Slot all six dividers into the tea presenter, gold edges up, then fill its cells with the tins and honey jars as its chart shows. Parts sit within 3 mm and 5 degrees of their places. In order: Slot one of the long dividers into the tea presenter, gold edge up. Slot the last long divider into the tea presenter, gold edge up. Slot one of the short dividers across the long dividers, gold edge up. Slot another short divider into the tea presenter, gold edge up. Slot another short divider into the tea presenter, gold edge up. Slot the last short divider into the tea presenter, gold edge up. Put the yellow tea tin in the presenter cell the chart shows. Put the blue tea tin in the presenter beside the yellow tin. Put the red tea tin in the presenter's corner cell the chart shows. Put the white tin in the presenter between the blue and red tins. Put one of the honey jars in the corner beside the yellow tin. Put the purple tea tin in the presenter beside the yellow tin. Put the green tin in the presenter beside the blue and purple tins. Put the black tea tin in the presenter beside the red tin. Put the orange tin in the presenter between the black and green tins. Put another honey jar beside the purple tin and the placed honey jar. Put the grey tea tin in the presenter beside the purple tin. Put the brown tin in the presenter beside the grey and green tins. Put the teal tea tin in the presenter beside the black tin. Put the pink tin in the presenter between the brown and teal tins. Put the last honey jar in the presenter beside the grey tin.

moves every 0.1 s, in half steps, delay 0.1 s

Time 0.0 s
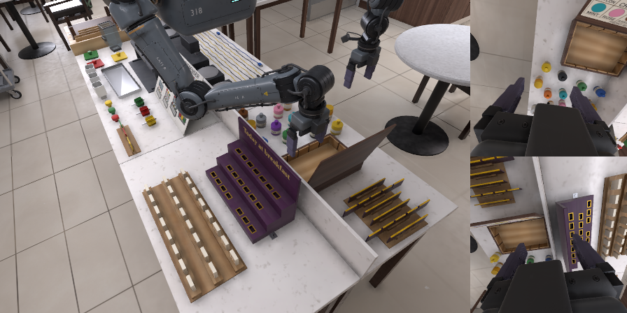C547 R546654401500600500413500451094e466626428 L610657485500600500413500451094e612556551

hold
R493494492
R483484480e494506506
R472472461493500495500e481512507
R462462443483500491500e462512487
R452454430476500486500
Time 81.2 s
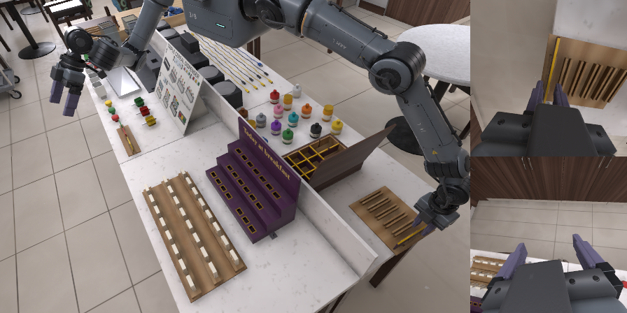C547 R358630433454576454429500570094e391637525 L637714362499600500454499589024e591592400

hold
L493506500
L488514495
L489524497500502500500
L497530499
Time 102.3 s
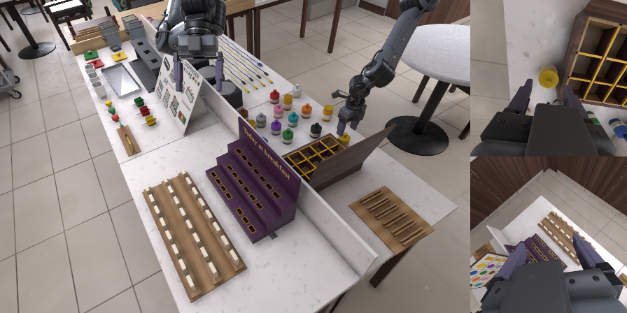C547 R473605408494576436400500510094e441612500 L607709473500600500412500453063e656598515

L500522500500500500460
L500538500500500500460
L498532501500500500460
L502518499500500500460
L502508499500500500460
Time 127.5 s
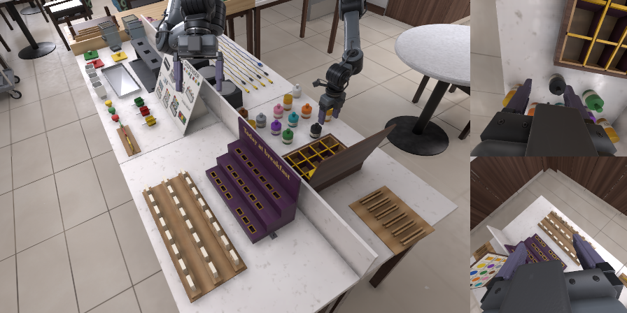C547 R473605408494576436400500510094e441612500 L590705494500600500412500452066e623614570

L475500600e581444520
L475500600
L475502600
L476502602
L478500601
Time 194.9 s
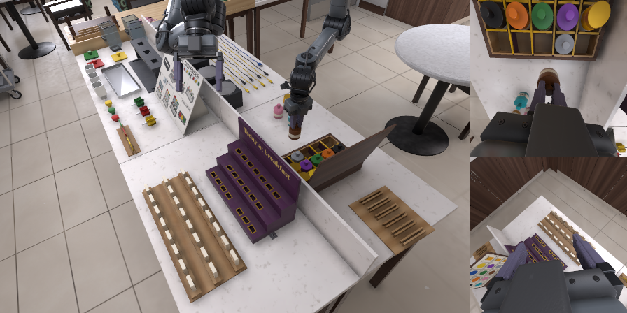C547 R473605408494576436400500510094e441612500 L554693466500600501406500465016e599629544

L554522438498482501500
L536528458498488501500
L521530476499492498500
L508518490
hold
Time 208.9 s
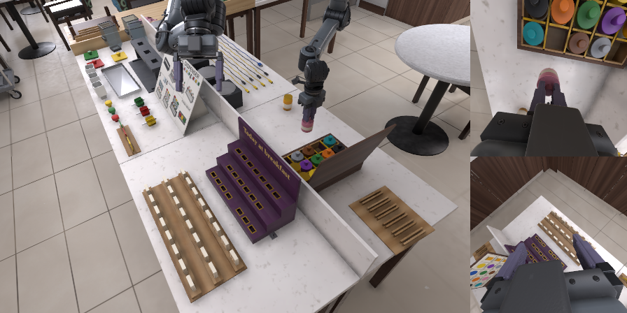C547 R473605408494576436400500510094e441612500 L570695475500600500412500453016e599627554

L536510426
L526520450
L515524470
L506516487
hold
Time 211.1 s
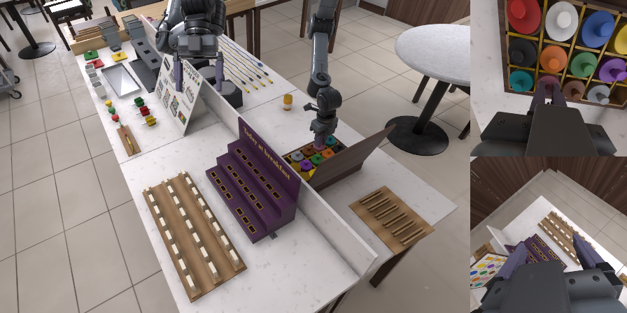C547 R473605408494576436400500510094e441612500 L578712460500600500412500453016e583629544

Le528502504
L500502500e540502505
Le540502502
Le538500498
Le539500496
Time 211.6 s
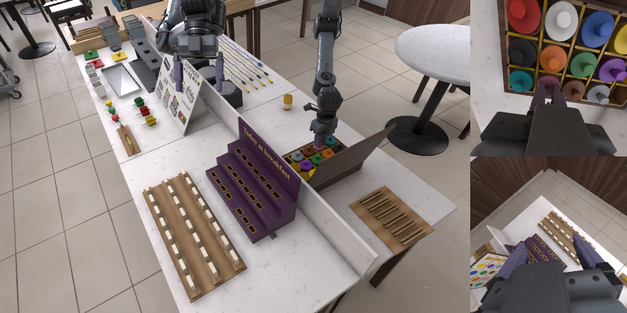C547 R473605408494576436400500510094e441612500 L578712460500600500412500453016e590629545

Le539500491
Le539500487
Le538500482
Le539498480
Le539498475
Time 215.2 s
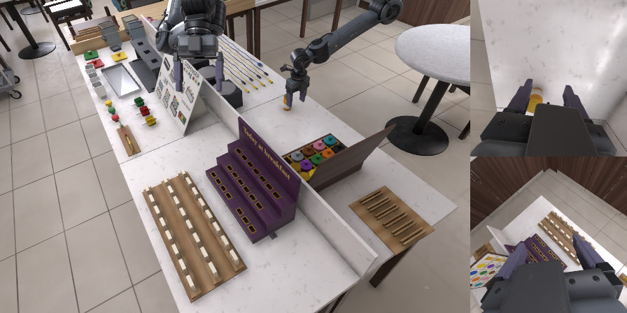C547 R473605408494576436400500510094e441612500 L561705524500600499412500452063e642613541

L481512594e483514459
L485516569e478516474
L489516545e480512489
L495510524e490506499
Le497502502
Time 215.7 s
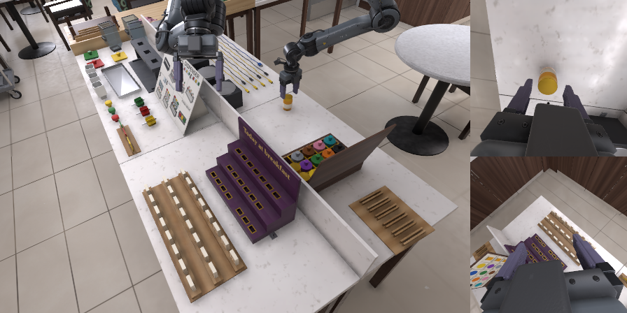C547 R473605408494576436400500510094e441612500 L557709543500600499412500452063e638616531

hold
hold
L498516501
L498530501
L497526502502500499500
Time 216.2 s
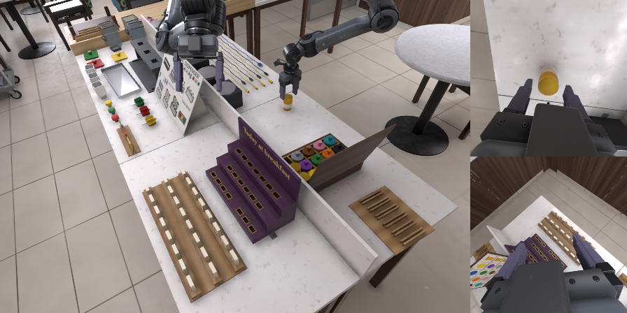C547 R473605408494576436400500510094e441612500 L557711543500600500412500453063e638617532

L498518501
hold
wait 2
L500500500500500500460
L500500500500500500460
L500500500500500500460
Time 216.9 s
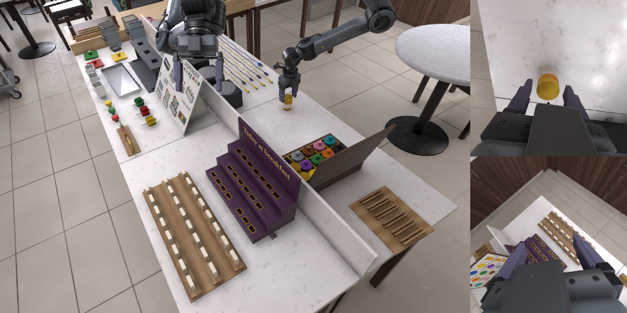C547 R473605408494576436400500510094e441612500 L557714543500600500412500452063e636618534

hold
L500500500500500500460
L500500500500500500460
L500500500500500500490
L500500500500500500490
L500490496500500500490
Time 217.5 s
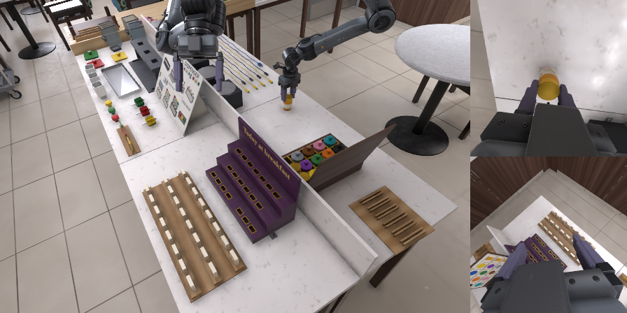C547 R473605408494576436400500510094e441612500 L557714543500600500412500452041e636618534

L497472488
L496454470
L492438447
L488432428
L483436420
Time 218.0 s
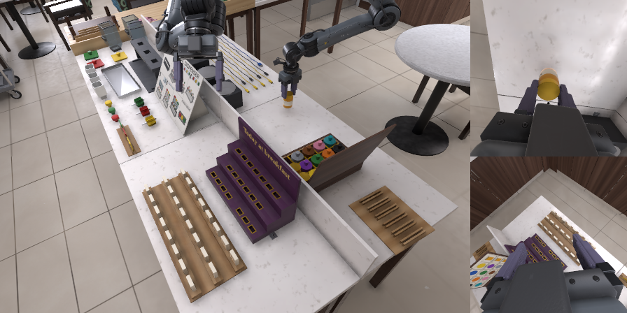C547 R473605408494576436400500510094e441612500 L555703534500600500412500452041e639616534

L485450414
L485472407
L485488400498500501500
L484496393
L484498389
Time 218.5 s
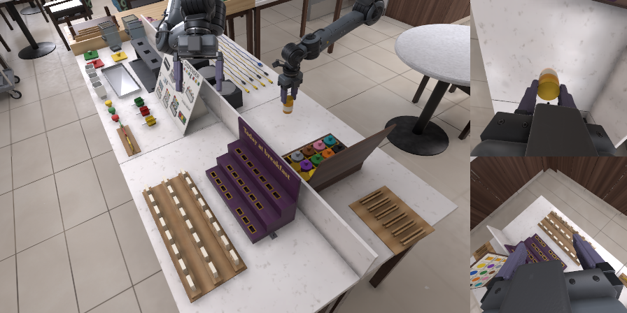C547 R473605408494576436400500510094e441612500 L551694510500600501412500453041e630618552

L483500387
L483498387
L483494387
L482492390
L483492392
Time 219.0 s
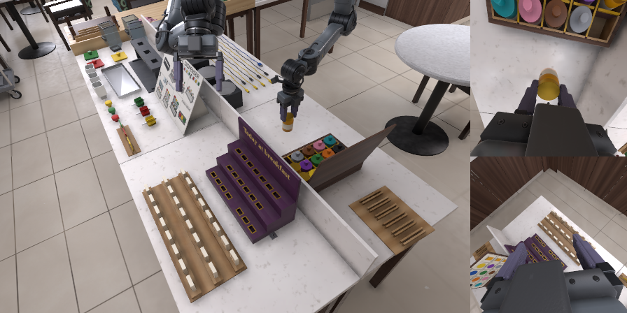C547 R473605408494576436400500510094e441612500 L546693476500600501412500453041e602628546

L483492392
L482494390
L482502394
L484512401
L487522422
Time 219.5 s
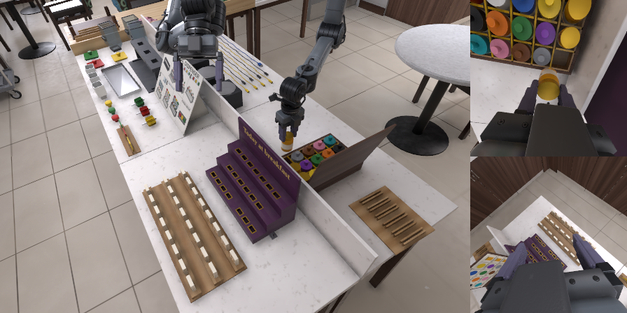C547 R473605408494576436400500510094e441612500 L542694447500600501412500453041e588629524

L492528451
L498524476e500496468
hold
hold
L499500503
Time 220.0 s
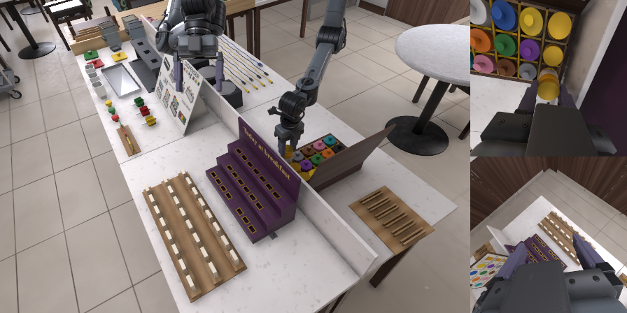C547 R473605408494576436400500510094e441612500 L541698440500600500412500453041e586628516

hold
L500504500
L500510500
L501520502
L500530500
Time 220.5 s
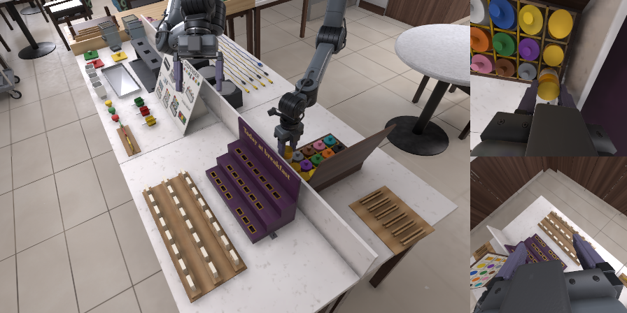C547 R473605408494576436400500510094e441612500 L541701440500600500412500453041e587628515

L500538500
L500540500
L500536500
L500524500
L499512498
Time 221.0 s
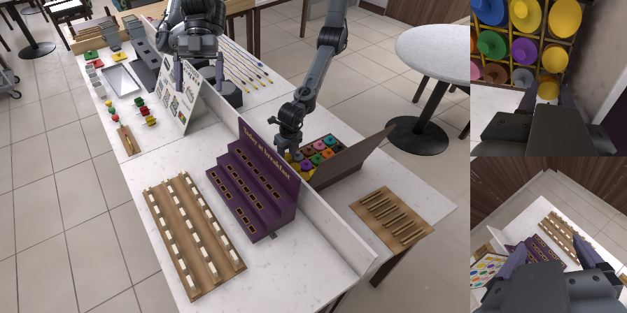C547 R473605408494576436400500510094e441612500 L541711440500600500412500453041e587628512

hold
hold
L498500501500500500518
hold
hold
hold
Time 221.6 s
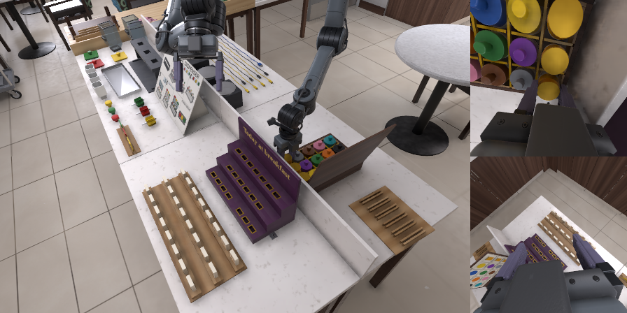C547 R473605408494576436400500510094e441612500 L541711440500600500412500453055e587627512

L500498500
L500492500
L501478502
L504460502
L509440511
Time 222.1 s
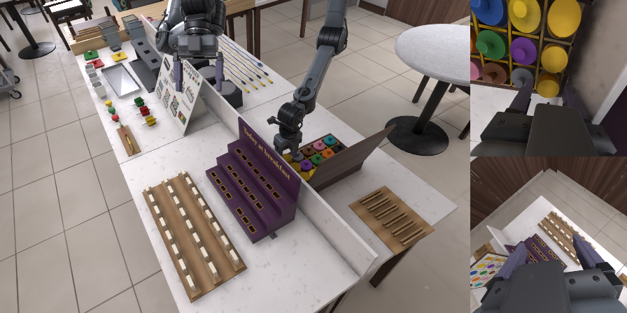C547 R473605408494576436400500510094e441612500 L541708440500600500412500453059e587628514

L515426526
L525428543
L532436551
L531454545
L521470532
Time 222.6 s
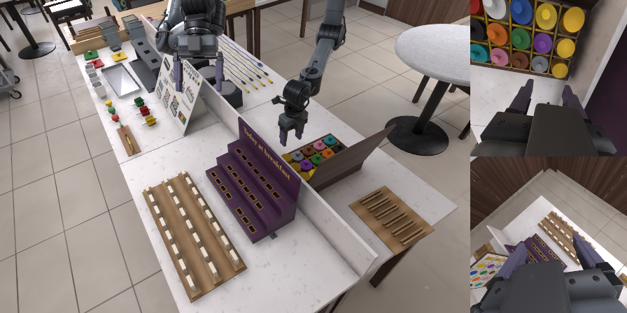C547 R473605408494576436400500509094e441612500 L546690450500600500412500453059e589630530

L510486517
L503496505
hold
hold
hold
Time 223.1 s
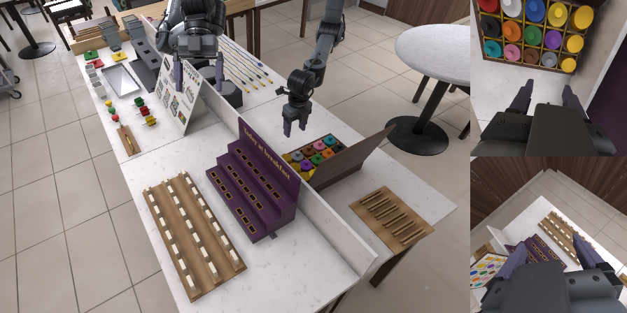C547 R473605408494576436400500510094e441612500 L549687453500600500412500453059e590630532

hold
hold
hold
hold
hold
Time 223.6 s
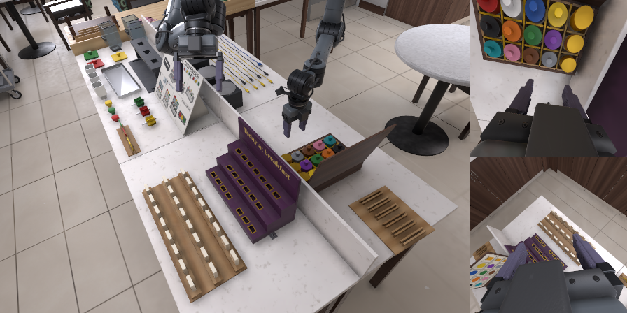C547 R473605408494576436400500510094e441612500 L549687453500600500412500453059e590630532

hold
hold
hold
hold
hold
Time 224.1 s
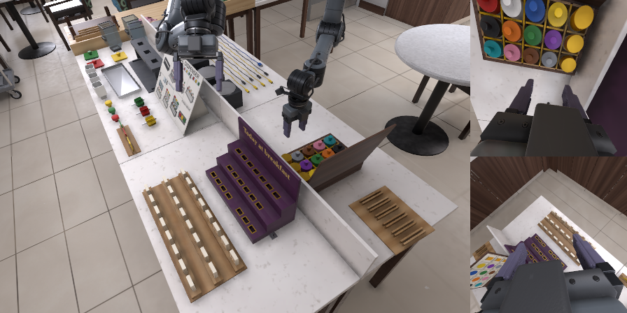C547 R473605408494576436400500510094e441612500 L549687453500600500412500453059e590630532

done
